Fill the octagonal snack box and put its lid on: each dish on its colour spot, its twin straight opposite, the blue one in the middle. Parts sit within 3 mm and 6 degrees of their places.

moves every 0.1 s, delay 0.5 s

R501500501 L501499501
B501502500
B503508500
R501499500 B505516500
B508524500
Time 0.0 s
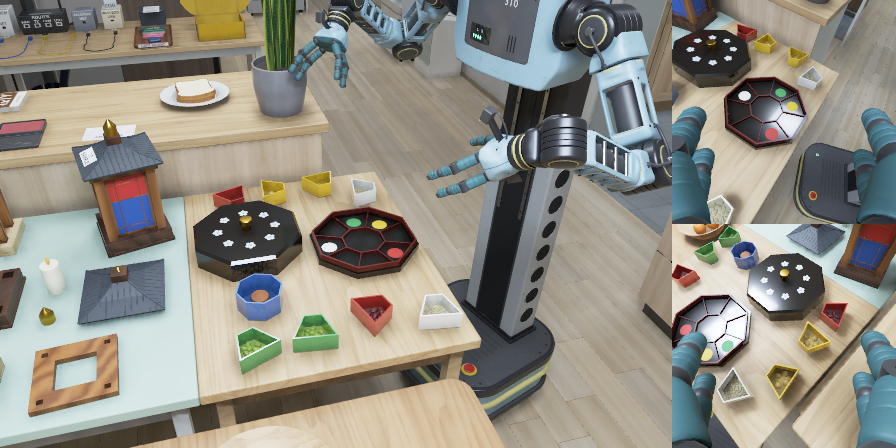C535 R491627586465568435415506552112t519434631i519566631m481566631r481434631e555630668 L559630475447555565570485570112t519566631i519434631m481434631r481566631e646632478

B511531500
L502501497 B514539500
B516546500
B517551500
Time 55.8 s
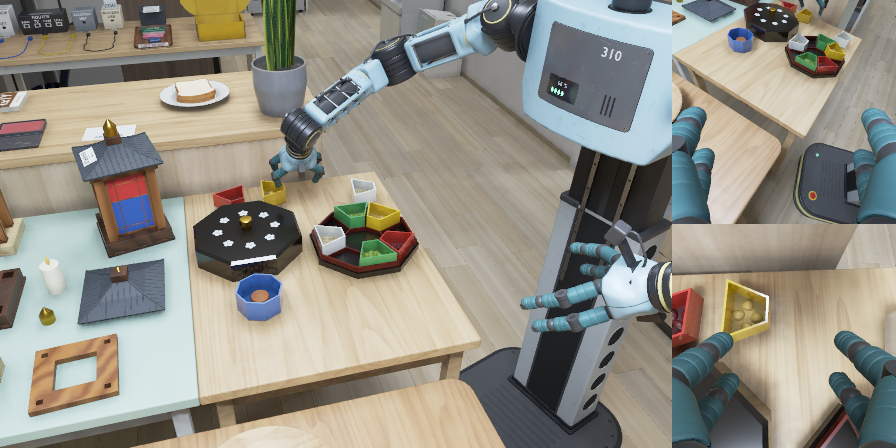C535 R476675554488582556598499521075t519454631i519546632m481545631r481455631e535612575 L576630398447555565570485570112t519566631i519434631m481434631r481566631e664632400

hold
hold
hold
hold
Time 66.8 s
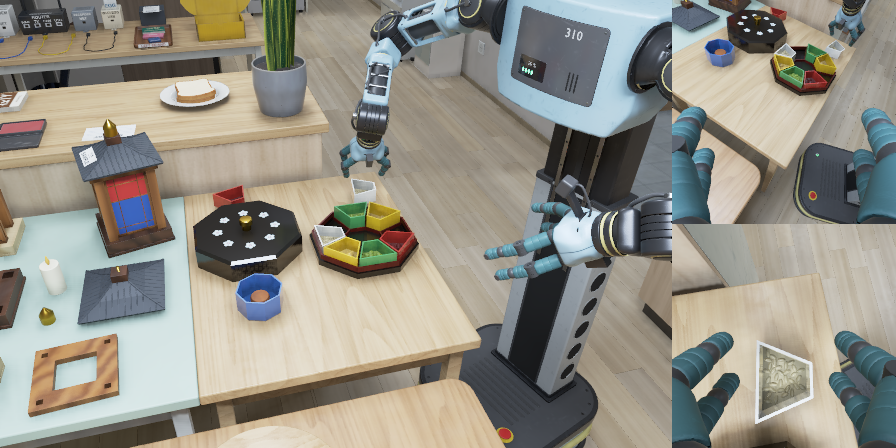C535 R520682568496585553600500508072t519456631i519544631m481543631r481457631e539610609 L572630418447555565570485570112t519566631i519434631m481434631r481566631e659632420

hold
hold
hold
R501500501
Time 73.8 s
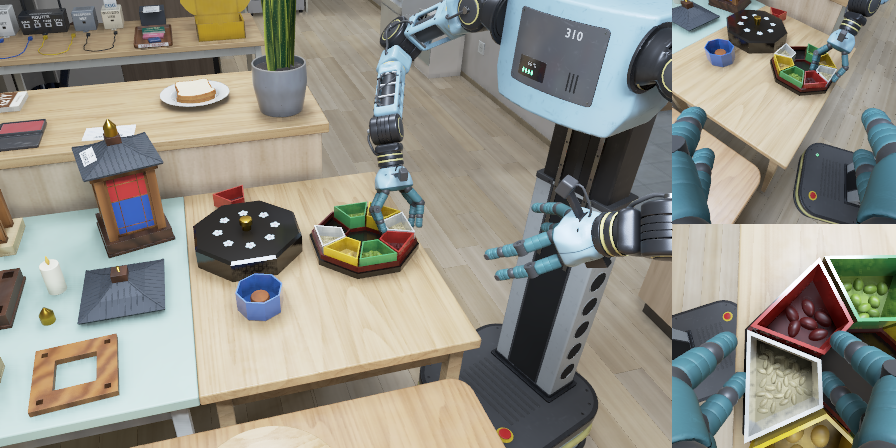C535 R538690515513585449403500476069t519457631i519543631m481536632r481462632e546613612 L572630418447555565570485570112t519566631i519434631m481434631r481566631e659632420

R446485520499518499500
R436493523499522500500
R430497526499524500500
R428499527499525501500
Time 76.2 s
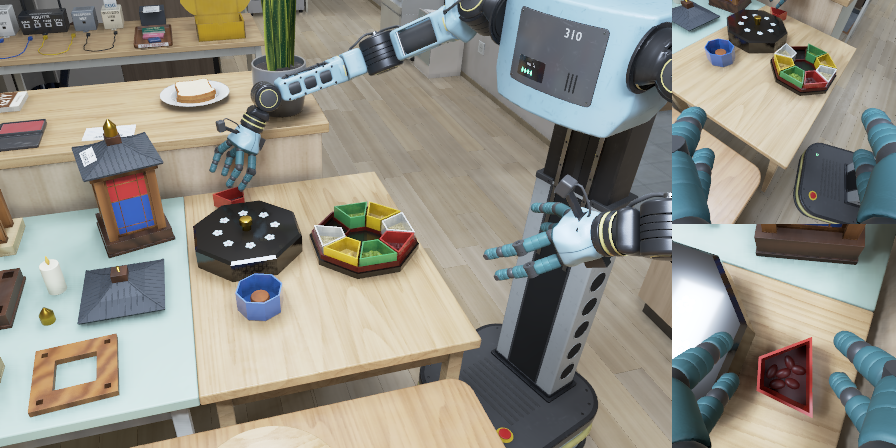C535 R433681554453582467444501583075t519454631i519545631m481546631r481454631e531615592 L571630418447555565570485570112t519566631i519434631m481434631r481566631e659632420

R501506499t500502500i500496500m500495500r500505500
R501513499500501500500t500513500i500479499m500479499r500521499
R502521498t500504500i500493500m500492500r500508500
R502525498500502500500t500517497i500477496m500477496r500523496
R502524499t500495500i500509500m500509500r500491500
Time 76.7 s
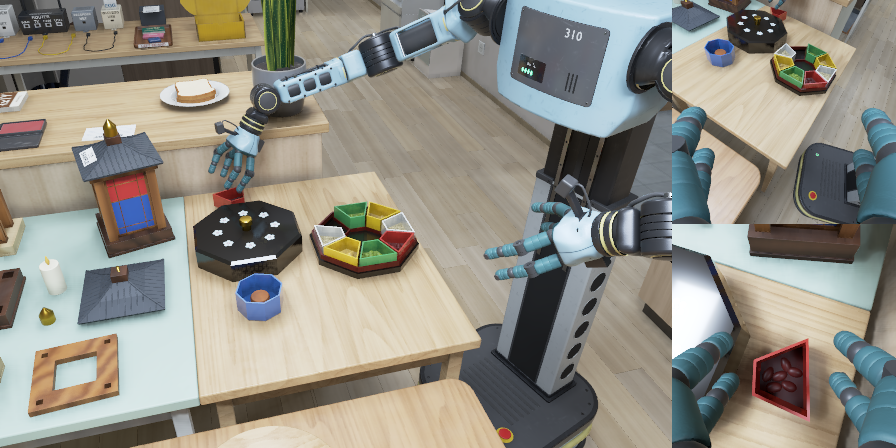C535 R433681554453582468444500583075t519454631i519545631m481546631r481454631e530616591 L571630418447555565570485570112t519566631i519434631m481434631r481566631e659632420

R502519499t500494500
R502513500m500516501r500484501
R501513501501500500500m500518501r500486500
Rm500512501r500495500
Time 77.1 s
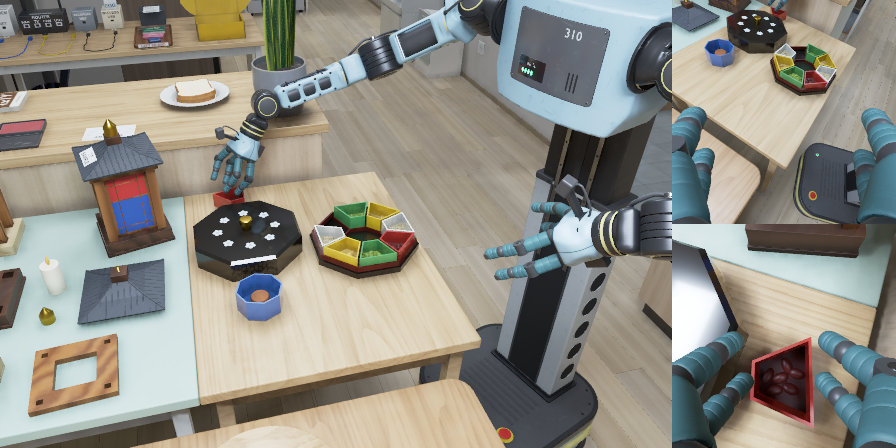C535 R433687554453582468445501583053t519463631i519532631m481532631r481468631e530618588 L571630418447555565570485570112t519566631i519434631m481434631r481566631e659632420

Rr500499500
Rm500500501r500502500
Rm500497501
Rm500495500
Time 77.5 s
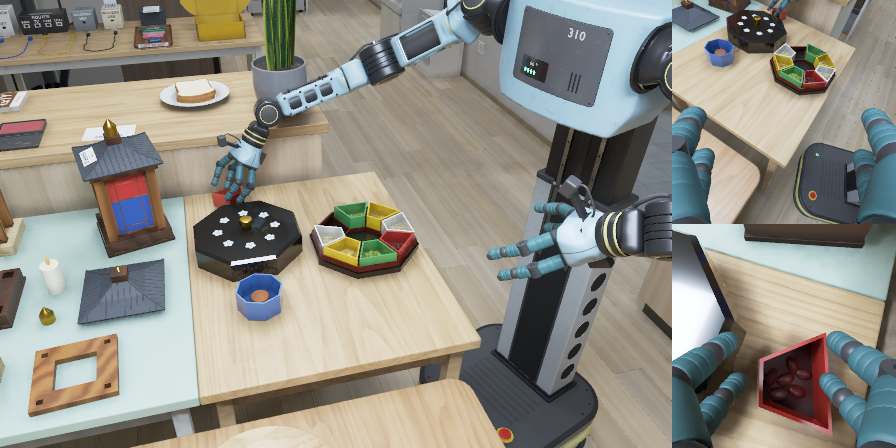C535 R433691553452582470446499584067t519458631i519541631m481546630r481457631e530619584 L572630417447554565570485570112t519566631i519434631m481434631r481566631e659632420

Rm500494500
R501498499m500494500
Rm500494500
R502498500
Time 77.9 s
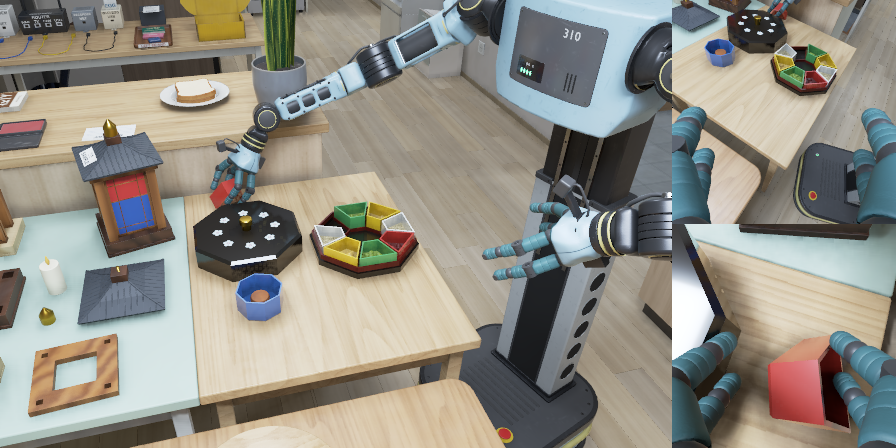C535 R433692553452582469446500584068t519457631i519542631m481548631r481457631e530619584 L571630418447555565570485570112t519566631i519434631m481434631r481566631e659632420

Rm500496500
hold
Rm500497500
hold
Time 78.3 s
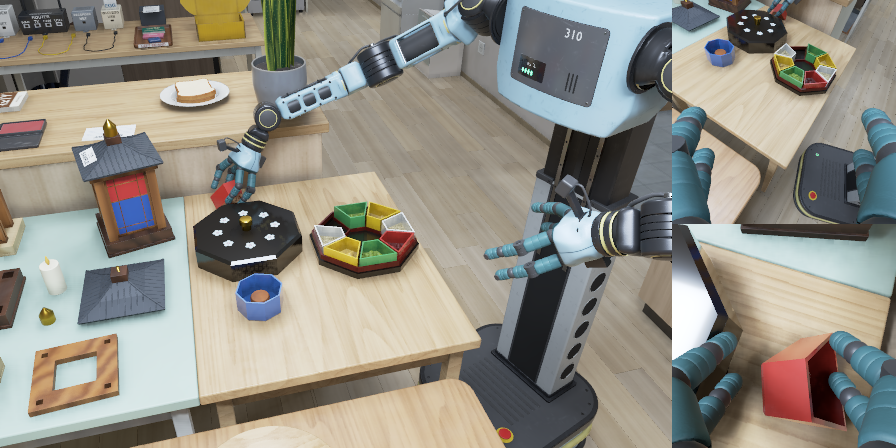C535 R433692553452582469446500584068t519457631i519542631m481544631r481457631e530619584 L571630418447555565570485570112t519566631i519434631m481434631r481566631e659632420

R501496500
R501491500
R502484500
R502476500m500501500
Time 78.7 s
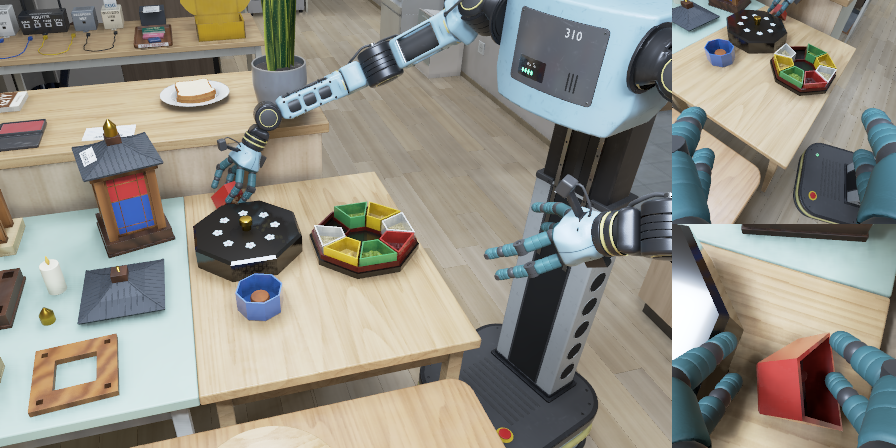C535 R433692553452582469446500584068t519457631i519542631m481542631r481457631e530619585 L572630418447555565570485570112t519566631i519434631m481434631r481566631e659632420

R501474501m500502500
R501476501
R501482500m500502500
R501489500
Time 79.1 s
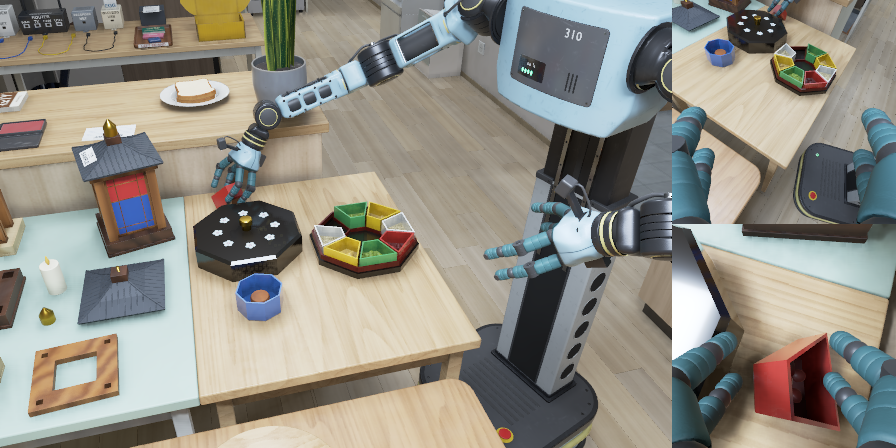C535 R433690553452582469446500584068t519457631i519542631m481540631r481457631e530619586 L571630418447555565570485570112t519566631i519434631m481434631r481566631e659632420

hold
hold
hold
hold
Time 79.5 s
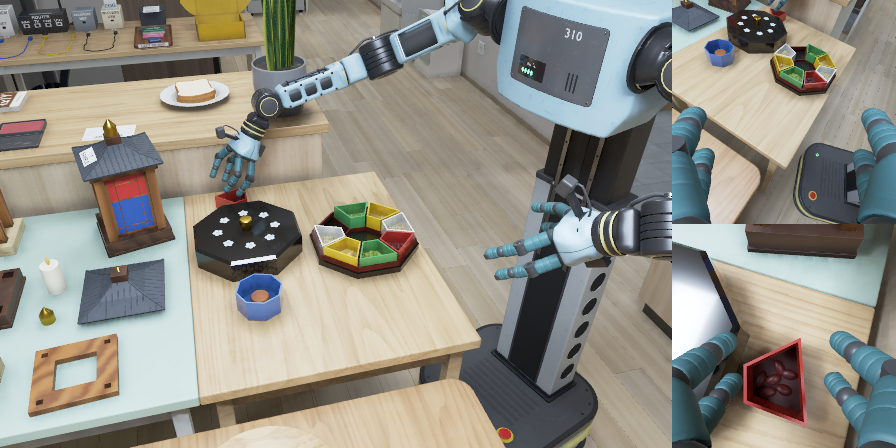C535 R433683553452582469446500584069t519457631i519542631m481542631r481457631e531617591 L572630418447555565570485570112t519566631i519434631m481434631r481566631e659632420

hold
hold
R501500501
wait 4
R503498500500499500500
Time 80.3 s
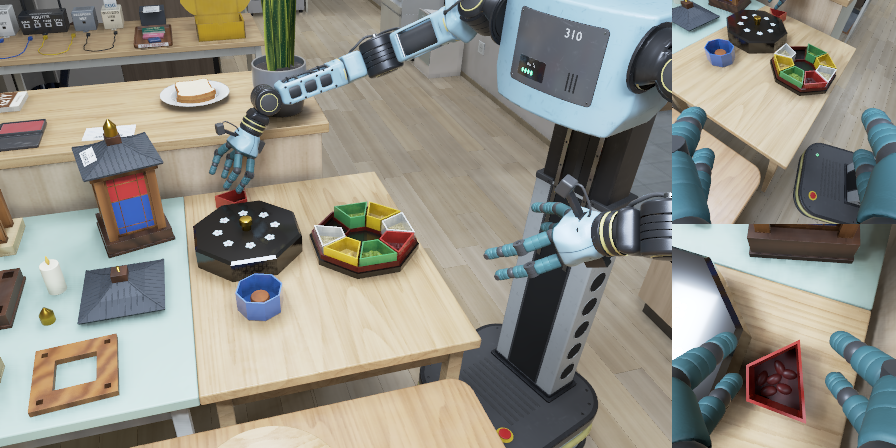C535 R433682553452582469446500584069t519457631i519542631m481542631r481457631e531616591 L571630418447555565570485570112t519566631i519434631m481434631r481566631e659632420

R505497500499497500500
R508497500499496500500
R508498500500496500500
R507499500500497500500
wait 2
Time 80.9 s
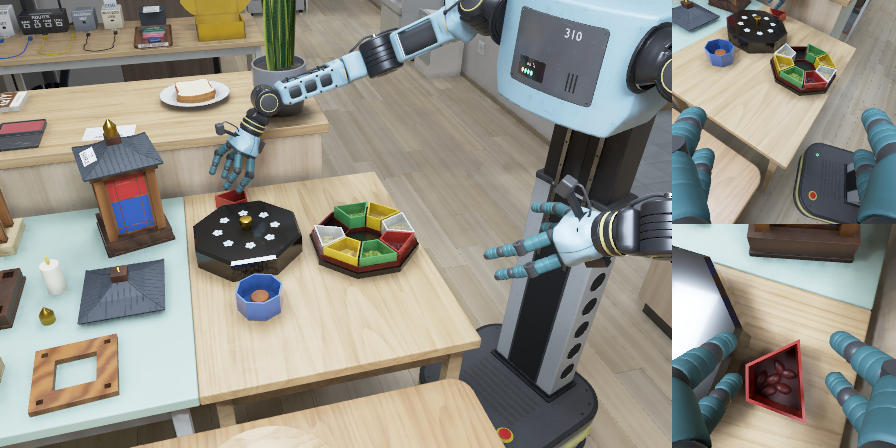C535 R433681553452582468445500583069t519457631i519542631m481542631r481457631e531616592 L571630418447555565570485570112t519566631i519434631m481434631r481566631e659632420

hold
R501506500
R502512499
R502520498
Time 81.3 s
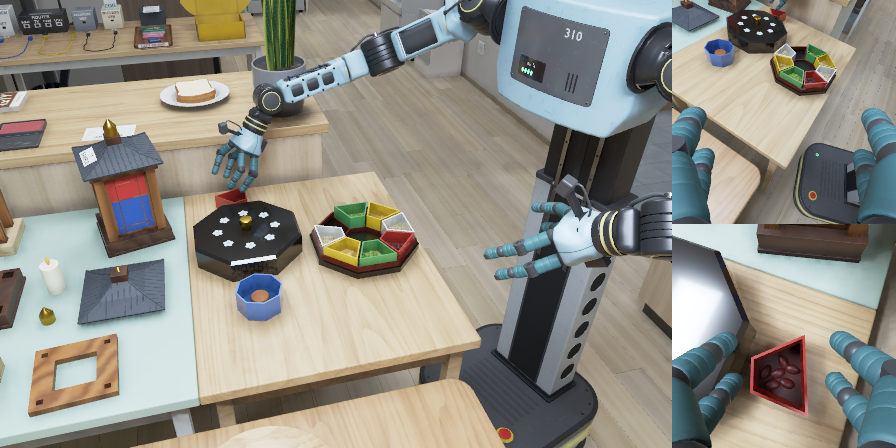C535 R435681553453582466442500581069t519457631i519542631m481542631r481457631e532616594 L572630418447555565570485570112t519566631i519434631m481434631r481566631e659632420

R502525498
R502523499
R502519499
R501511500
hold
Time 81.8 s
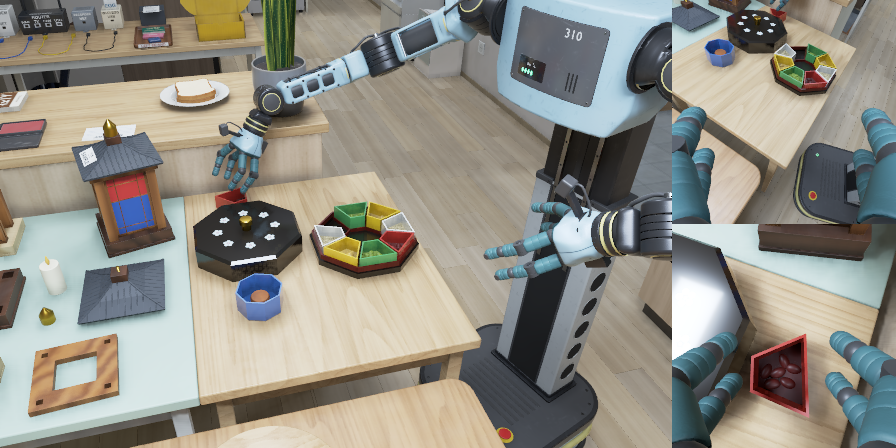C535 R435683553454582466442500581069t519457631i519542631m481542631r481457631e532617592 L572630418447555565570485570112t519566631i519434631m481434631r481566631e659632420

R501501500
hold
hold
Rm500486500r500514500
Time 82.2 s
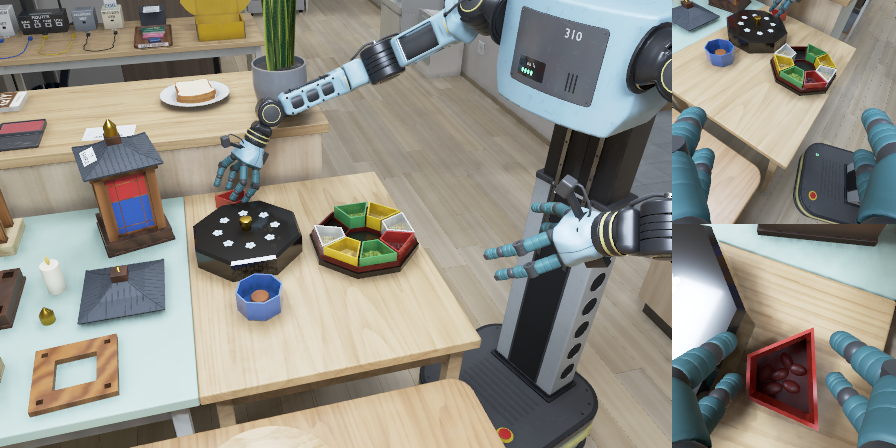C535 R436691552454582466442500581068t519457631i519542631m481542631r481457631e532620588 L571630418447555565570485570112t519566631i519434631m481434631r481566631e659632420

hold
hold
Rm500488499r500515499
Rm500484499r500516499
Rm500484498
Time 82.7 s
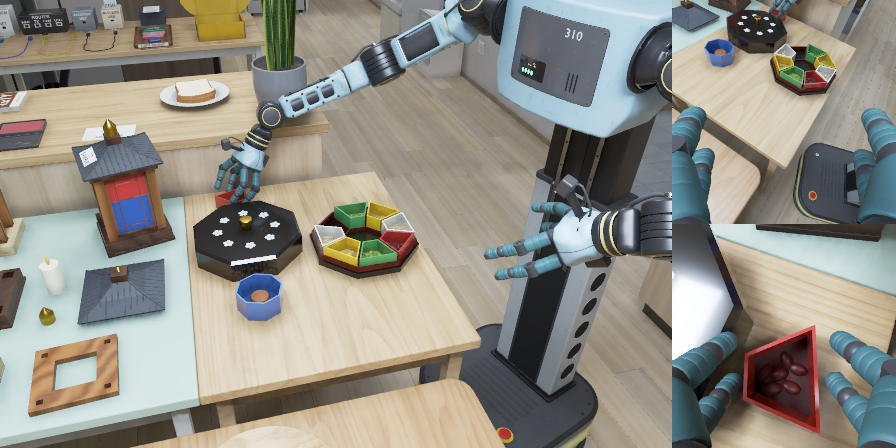C535 R436692552454582466442500581068t519458631i519542631m481542631r481457631e531620587 L572630418447555565570485570112t519566631i519434631m481434631r481566631e659632420

Rr500514498
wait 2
R501492500e498494505
R501482500
R501465500
R504453500500499500500
R512448497500498500500
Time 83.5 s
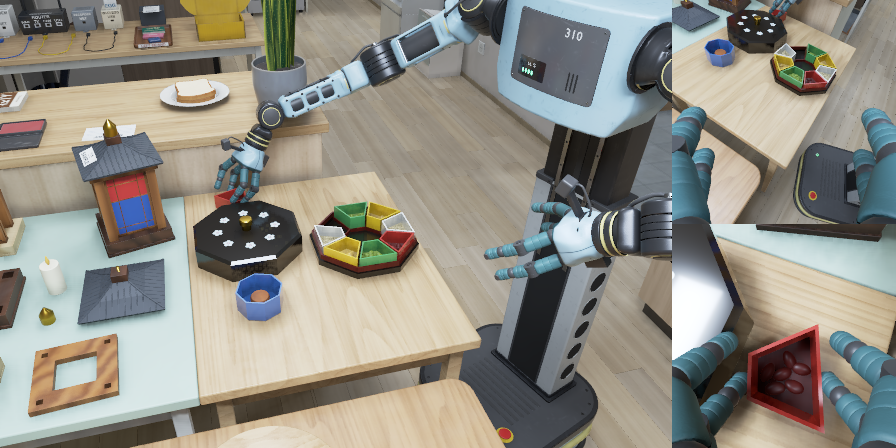C535 R436692552454582466442500581068t519458631i519542631m481536632r481465632e531620587 L572630418447555565570485570112t519566631i519434631m481434631r481566631e659632420

R523452491500496500500
R540466483500493500500
R556480475500489500500
R568491470500487499500
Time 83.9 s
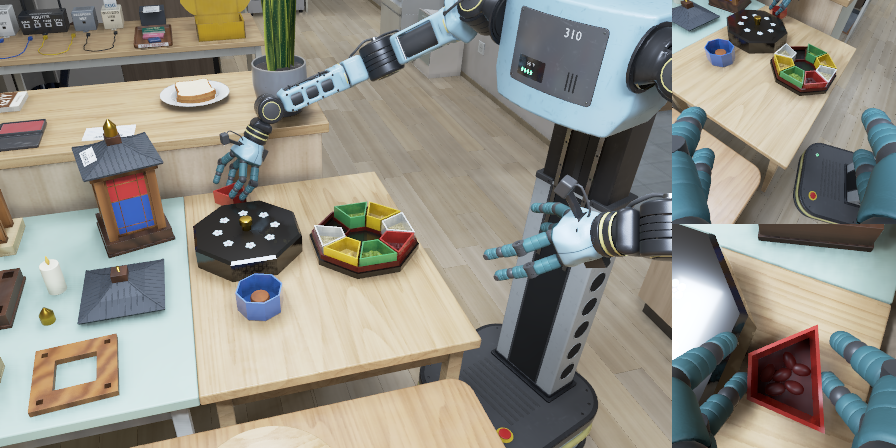C535 R436681552454582466441500581069t519457631i519542631m481536632r481465632e532616593 L571630418447555565570485570112t519566631i519434631m481434631r481566631e659632420

R574496467499486499500
R577498466499486499500
R578499466499485499500
R578499466499485499500
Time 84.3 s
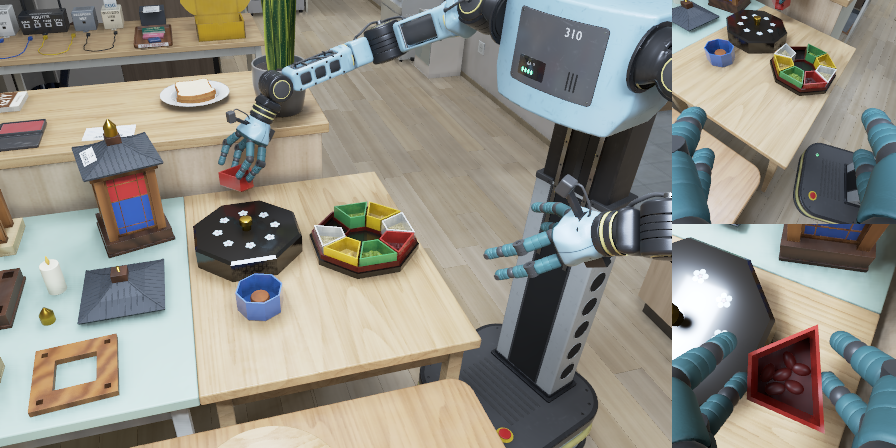C535 R445671548455582464437499578069t519457631i519542631m481536632r481465632e536609605 L571630418447555565570485570112t519566631i519434631m481434631r481566631e659632420

R576500466499486499500
R571507469499487499500e503496504
R563514473500488499500
R547519480500491499500
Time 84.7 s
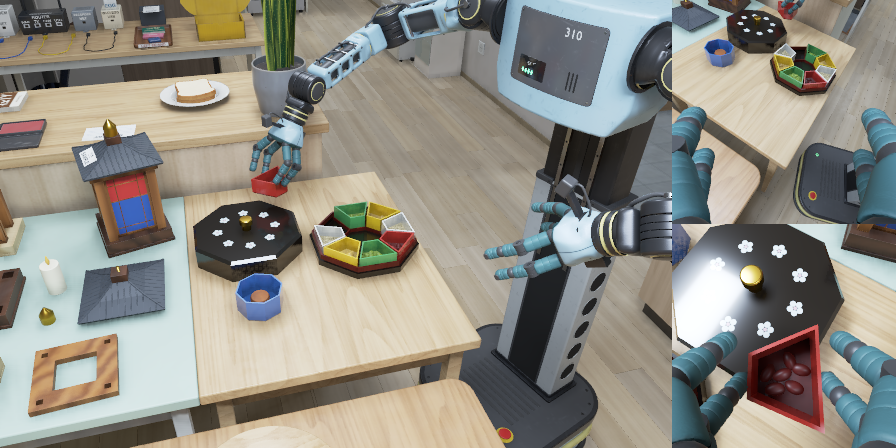C535 R469670537461582458426499567069t519457631i519542631m481536632r481465632e540602614 L572630418447555565570485570112t519566631i519434631m481434631r481566631e659632420

R530519487500494500500
R515513494
hold
R503502500
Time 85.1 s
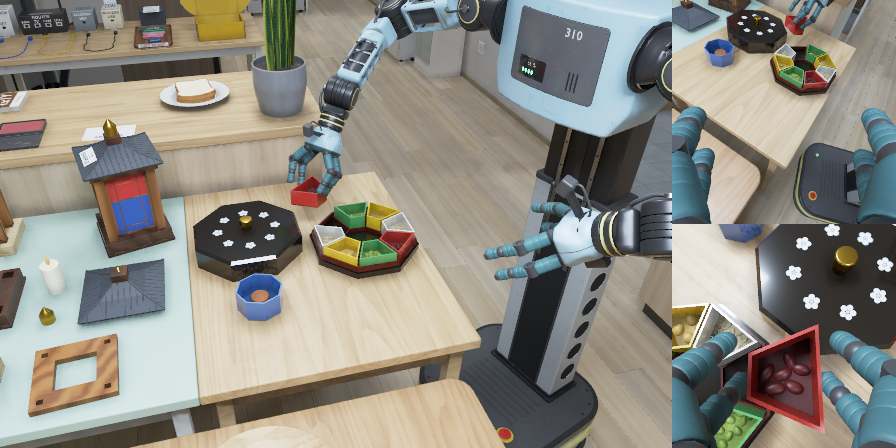C535 R492672526468582453417500556069t519457631i519542631m481536632r481465632e542600616 L572630418447555565570485570112t519566631i519434631m481434631r481566631e659632420

hold
hold
R503500499498500500500
R504500498497500500500
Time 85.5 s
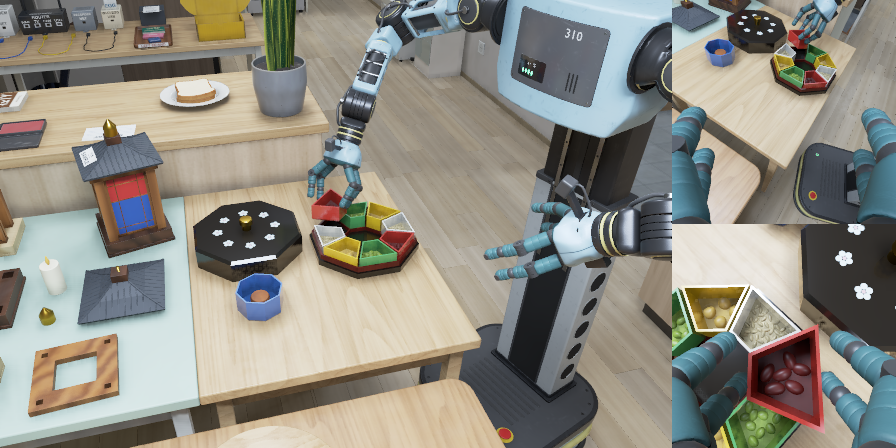C535 R499677523470582451414500552069t519457631i519542631m481536632r481465632e543604615 L571630418447555565570485570112t519566631i519434631m481434631r481566631e659632420

R504502498
R503505499
R502513500
R502519501
R501522501
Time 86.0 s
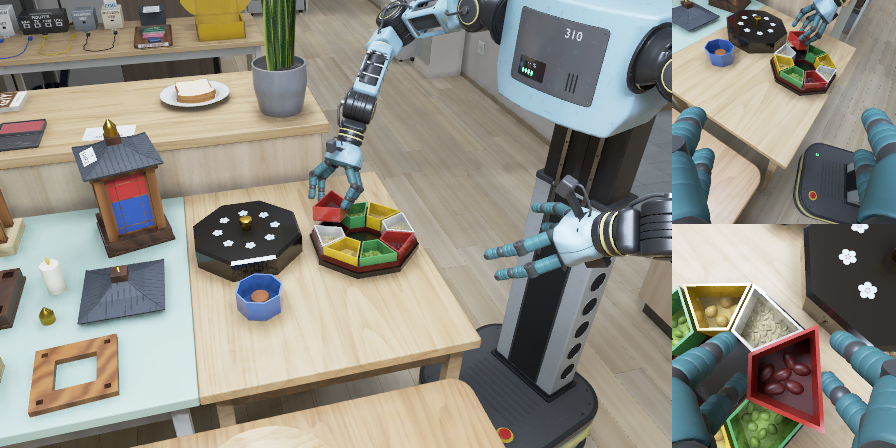C535 R500678522470581450414501552069t519457631i519542631m481536632r481465632e543604615 L572630418447555565570485570112t519566631i519434631m481434631r481566631e659632420

R501520501
R501517501
R501513500
R501510500
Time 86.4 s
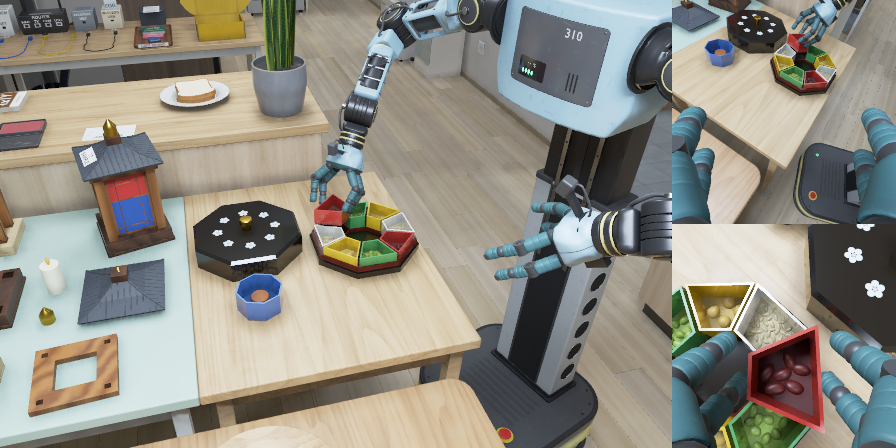C535 R500682522471581449414501551069t519457631i519542631m481536632r481465632e544606615 L572630418447555565570485570112t519566631i519434631m481434631r481566631e659632420

R501506500
hold
R501501501
hold
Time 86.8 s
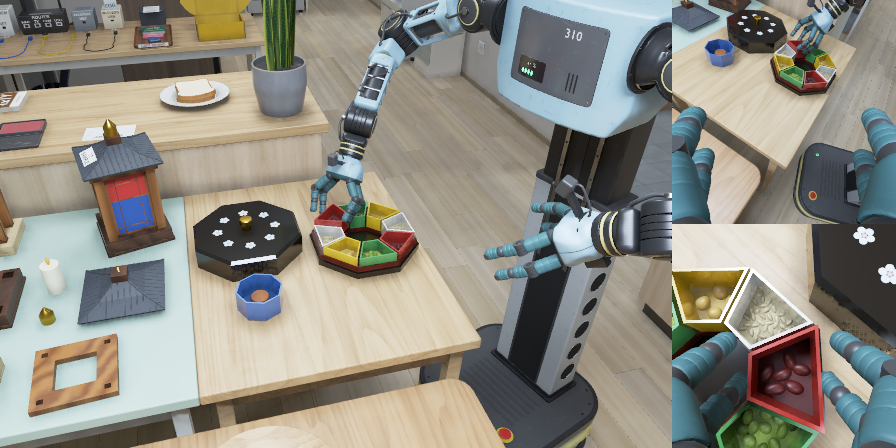C535 R500687522471581449414501551069t519457631i519542631m481536632r481465632e545610613 L572630418447555565570485570112t519566631i519434631m481434631r481566631e659632420

hold
hold
hold
hold
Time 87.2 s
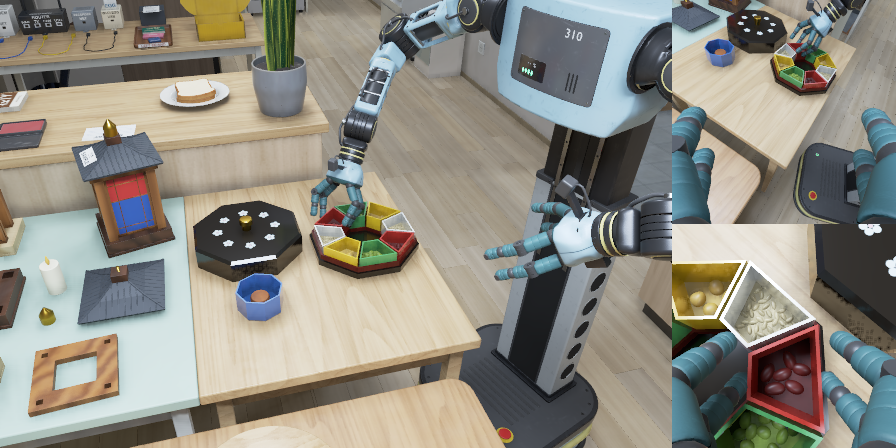C535 R500689522471581449414501552069t519457631i519542631m481536632r481465632e545612613 L572630418447555565570485570112t519566631i519434631m481434631r481566631e659632420

R500500501
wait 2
Rm500488499r500511499
R501499500m500496500r500504500
R501494500t500499500i500501500m500501500r500499500
R500488500t500496500i500504500m500503500r500497500
R498476497499500500500t500494500i500506500m500505500r500495500
R495466491499501500500t500484500i500516500m500523499r500477499
R488465478499503500500t500488500i500513500m500521499r500479499
R479470464500505500500m500515499r500485499
R470480450500507501500r500495499e487539458
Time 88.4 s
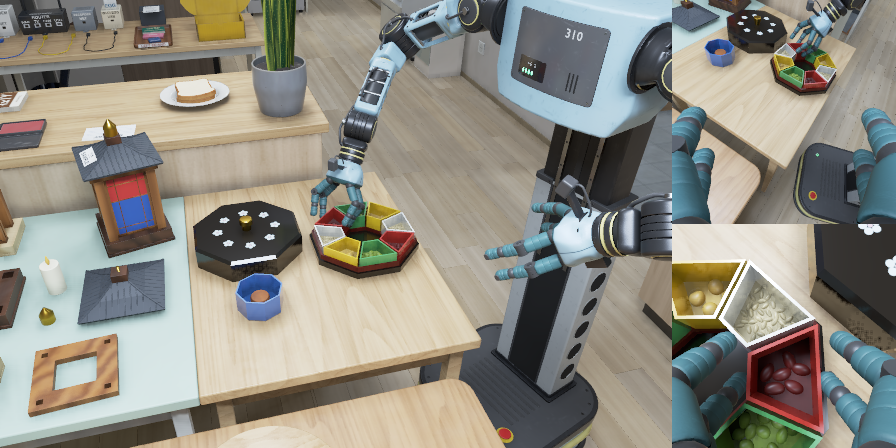C535 R500688522470581449414501552069t519457631i519542631m481537632r481463632e545611613 L572630418447555565570485570112t519566631i519434631m481434631r481566631e659632420

R464490440500508501500e485545442
R461495435499509501500e483542431
R461498432499510501500e484535424
R461498432499510501500e484525421
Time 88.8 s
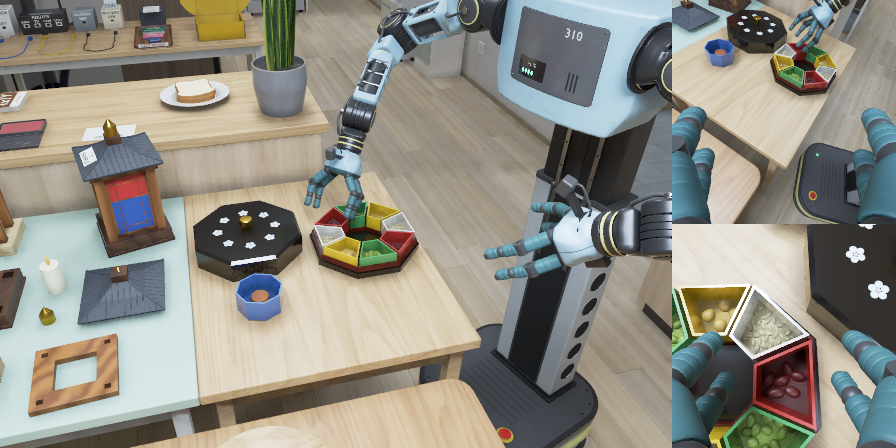C535 R497679518470580449415502553096t519443631i519556632m481555632r481445632e543611611 L572630418447555565570485570112t519566631i519434631m481434631r481566631e659632420

R461499432499510502500e486514418
R461499432500510502500e487504415
R461499433500510502500
R464501438500509502500
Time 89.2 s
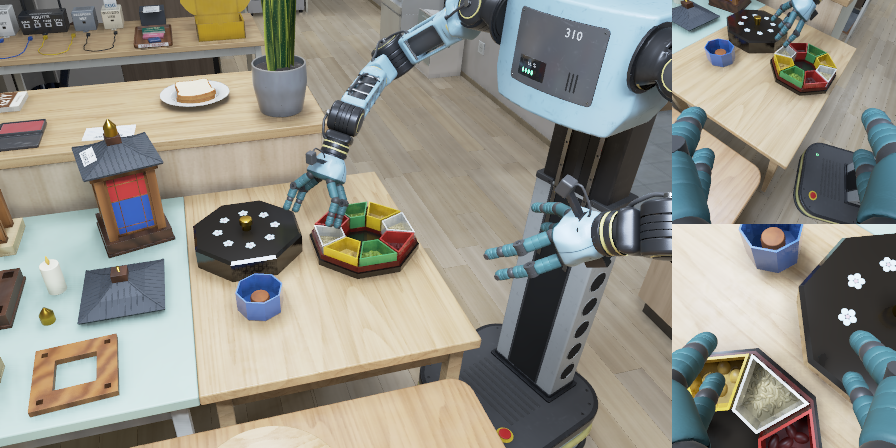C535 R485676500465580452420502560099t519442631i519557631m481557631r481442631e538625592 L571630418447555565570485570112t519566631i519434631m481434631r481566631e659632420

R469503446499508502500
R478506461
R487507477
R494506490500502501500
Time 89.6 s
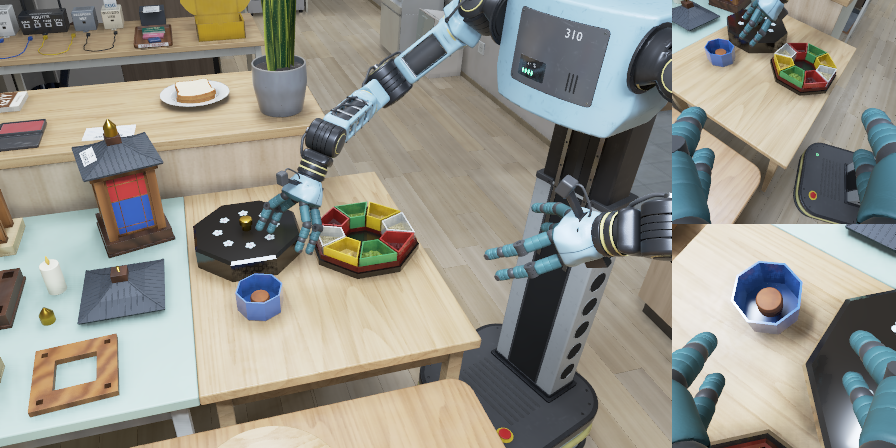C535 R471676478459580456427501569099t519442631i519558631m481557631r481442631e533628565 L572630418447555565570485570112t519566631i519434631m481434631r481566631e659632420

hold
hold
hold
hold
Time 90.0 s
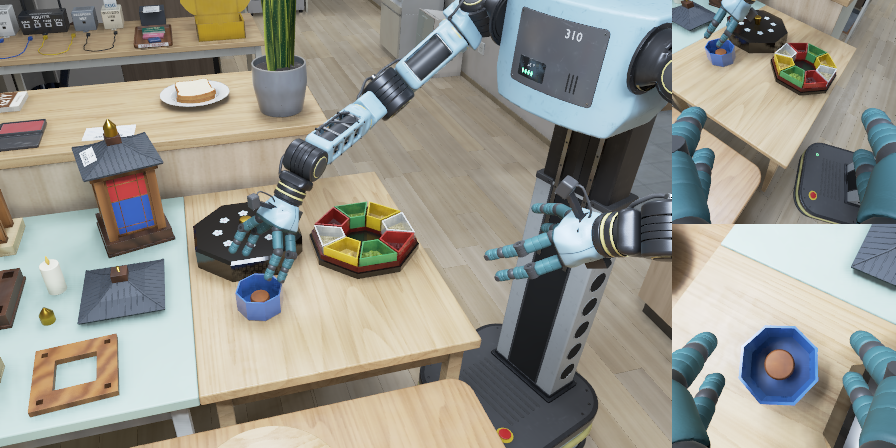C535 R461677460455579459433501574099t519442631i519558631m481557631r481442631e532622544 L572630417447555565570485570112t519566631i519434631m481434631r481566631e659632420

hold
hold
R501499502
R501499503
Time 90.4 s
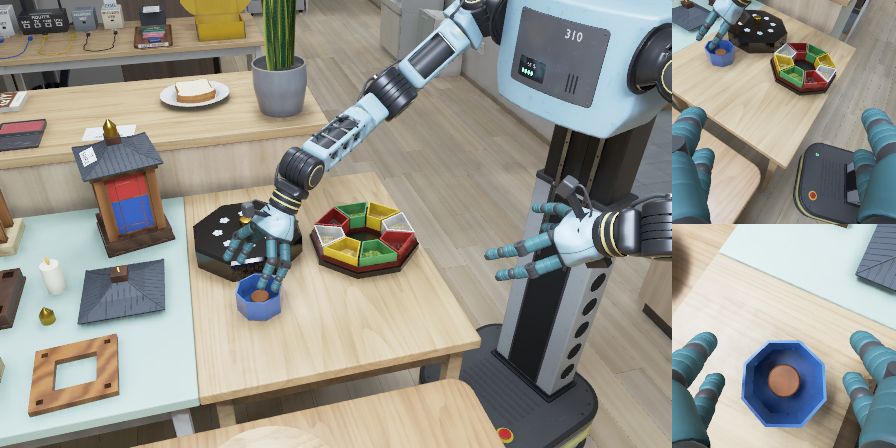C535 R460678459454579459434501575099t519442631i519558631m481557631r481442631e532621541 L572630417447555565570485570112t519566631i519434631m481434631r481566631e659632420

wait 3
R501505501
R501511501500501501500
R501518501
R501522501
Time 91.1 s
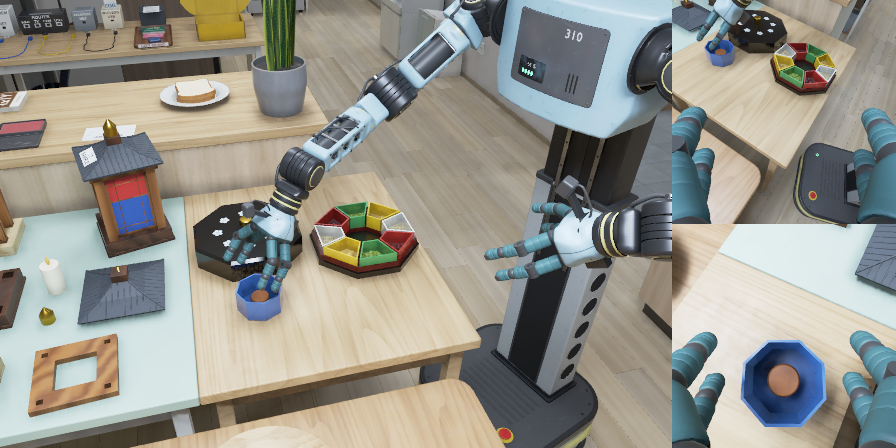C535 R460678460454579459434501575099t519442631i519558631m481557631r481442631e532621542 L572630417447555565570485570112t519566631i519434631m481434631r481566631e659632420

R501521501
R502517501
R502510502
R502505502
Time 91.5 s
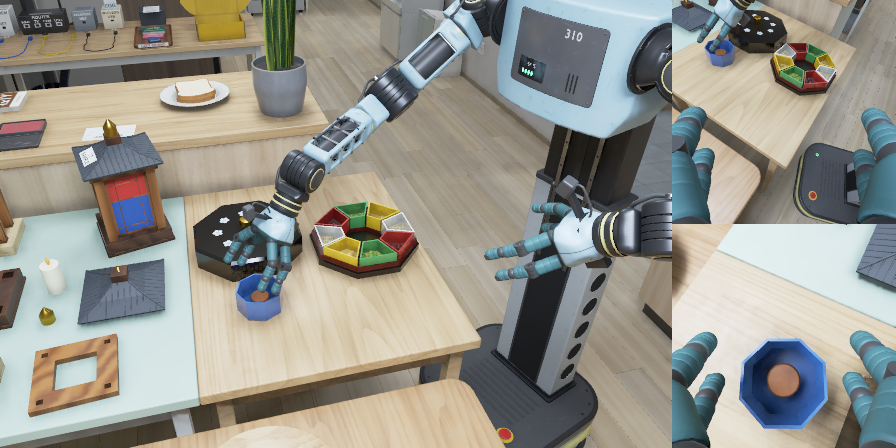C535 R460681459454579460434500576099t519442631i519558631m481557631r481442631e533621540 L572630418447555565570485570112t519566631i519434631m481434631r481566631e659632420

R501501502
hold
hold
hold
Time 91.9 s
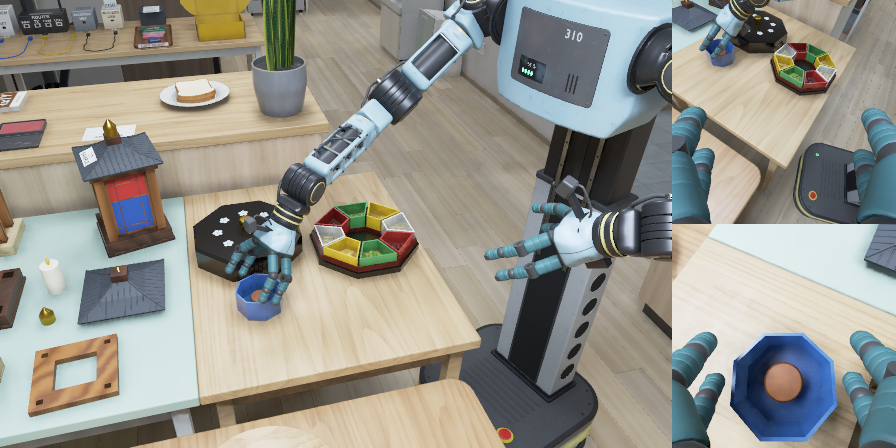C535 R460688459453579460435500576099t519442631i519558631m481557631r481442631e535621537 L572630417447555565570485570112t519566631i519434631m481434631r481566631e659632420

Rm500490501r500510501
Rm500485502r500515502
Rm500486502r500515502
Rm500486501r500514501
Rm500482501r500518501
hold
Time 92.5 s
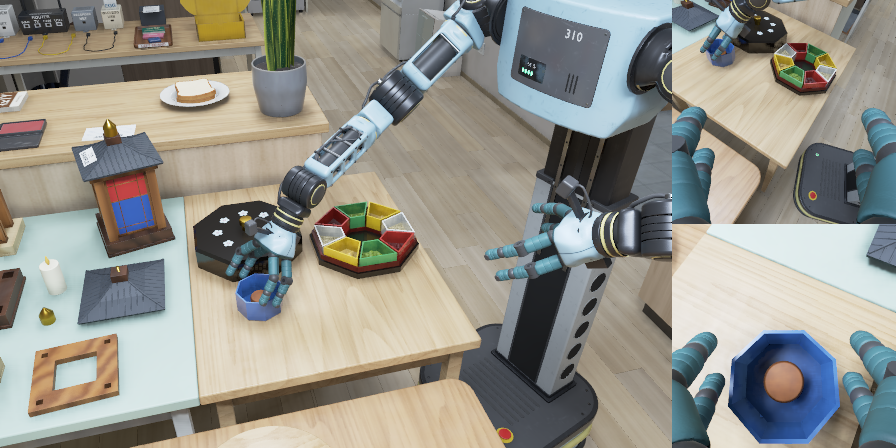C535 R460688459453579460435500576099t519442631i519558631m481556632r481444631e535621536 L572630417447555565570485570112t519566631i519434631m481434631r481566631e659632420

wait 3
R503493504
R508486508500499500500
R518474519500497500500e494517548
R531464531499495500500e494520567
R544457545499493500500e497518582
R555455553500491500500e501511586
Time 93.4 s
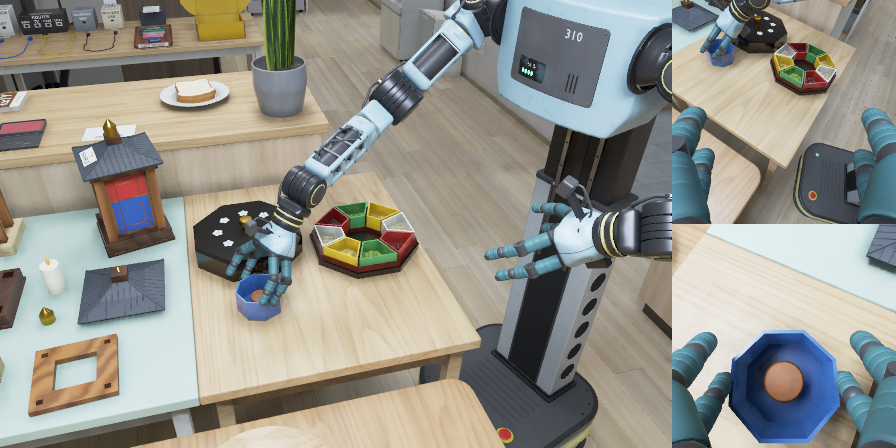C535 R460688459453579460435500576099t519442631i519558631m481550633r481450632e535621537 L572630417447555565570485570112t519566631i519434631m481434631r481566631e659632420

R560460557500490500500
R562469558501489499500
R561481558501489499500
R561490558501489499500e515481574
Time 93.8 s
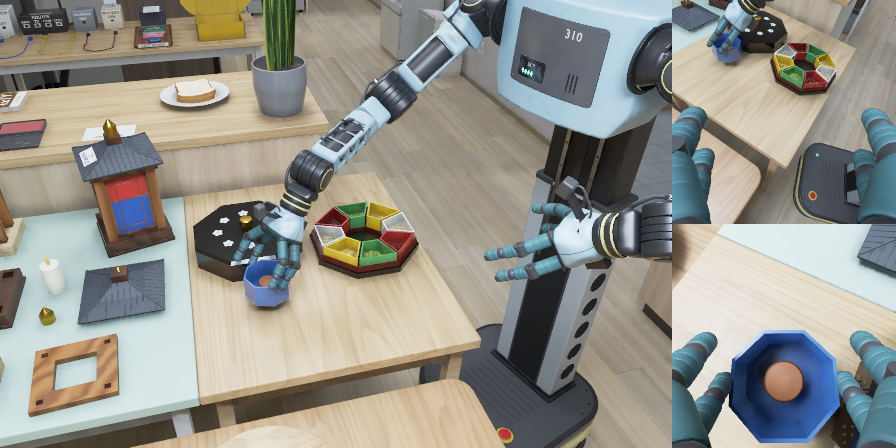C535 R468678467455578458432500573099t519442631i519558631m481550633r481450632e533628556 L572630417447554565570485570112t519566631i519434631m481434631r481566631e659632420

R560496558500489499500e516472573
R560500557500489499500e516463569
R556507553500490499500e516459560
R550515546501491499500e514460548
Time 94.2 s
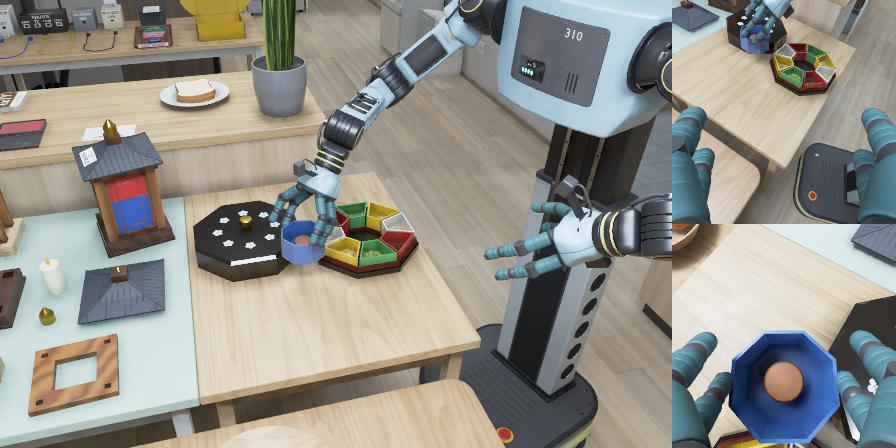C535 R487667485459578453424500565099t519442631i519558631m481550633r481450632e537628583 L572630418447554565570485570112t519566631i519434631m481434631r481566631e659632420

R537520534
R524520522500496499500
R513514511500498499500
R506508505
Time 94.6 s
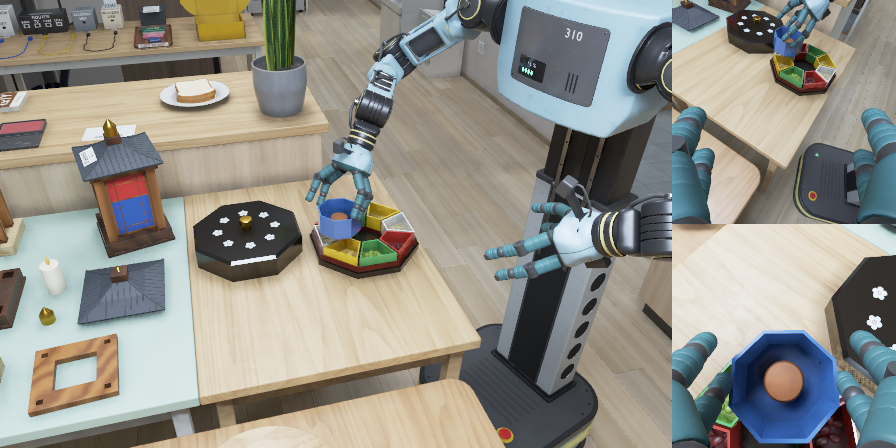C535 R506667503465578449417500556099t519442631i519558631m481550633r481450632e543618606 L572630418447555565570485570112t519566631i519434631m481434631r481566631e659632420

hold
hold
R501499501
hold
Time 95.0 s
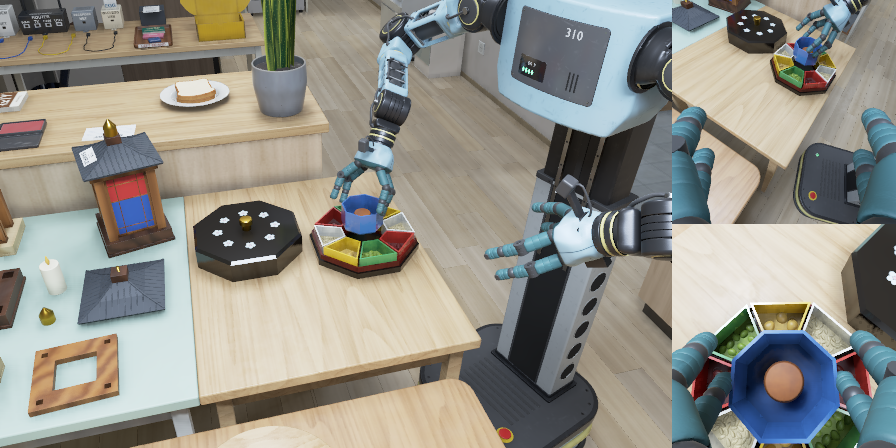C535 R516673511468578447414500552099t519442631i519558631m481550633r481450632e546611614 L572630418447555565570485570112t519566631i519434631m481434631r481566631e659632420

hold
hold
R500499500
hold
hold
